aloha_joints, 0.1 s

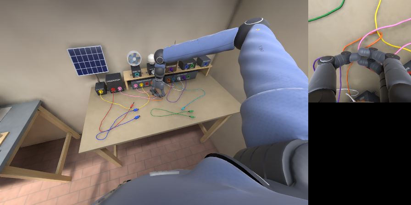R joints 100 39 -116 105 -66 1 115, 754 -220 885, 4 3 -100, 77 64 5, 0, tips 0 -9 158, 15 5 160, -15 5 160. Torso joints 735. Base. Head -15 49. Camera 133 -26 1547, 63 -17 -76, -26 -97 0
[1.737, 0.688, -2.025, 1.829, -1.158, 0.012, 1.998, 0.00, 0.000, -0.009, 0.158, 0.015, 0.005, 0.160, -0.015, 0.005, 0.160, 0.735, 0.000, 0.000, 0.000, -0.260, 0.855]

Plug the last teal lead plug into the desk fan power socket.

[1.725, 0.691, -2.030, 1.824, -1.144, -0.004, 1.990, 0.00, 0.000, -0.004, 0.155, 0.015, 0.000, 0.157, -0.015, 0.000, 0.157, 0.734, 0.000, 0.000, 0.000, -0.260, 0.856]
